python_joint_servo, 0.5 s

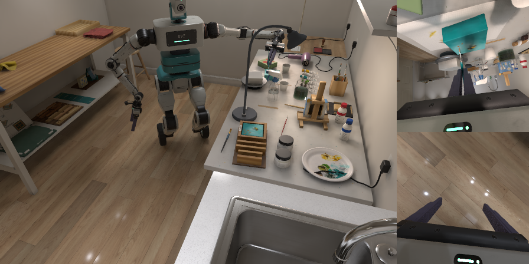R joints -27 53 -52 93 -4 -54 -20, 49 -427 345, 0 -34 -94, -100 0 0, 128. L joints 123 122 -108 84 -46 81 104, 337 556 865, 69 -58 -44, 64 76 0, 6. Torso joints 202. Base. Camera 1988 -335 1651, -78 18 -60, 24 97 -2
right.servo_j([-0.466, 0.923, -0.915, 1.620, -0.066, -0.944, -0.348])
right.gripper.move(0.128)
left.servo_j([2.150, 2.125, -1.893, 1.470, -0.806, 1.422, 1.810])
left.gripper.move(0.006)
torso.move(0.202)
base.move(0.000, 0.000, 0.000)

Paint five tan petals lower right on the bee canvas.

left.servo_j([2.148, 2.121, -1.900, 1.472, -0.803, 1.413, 1.806])
left.gripper.move(0.000)
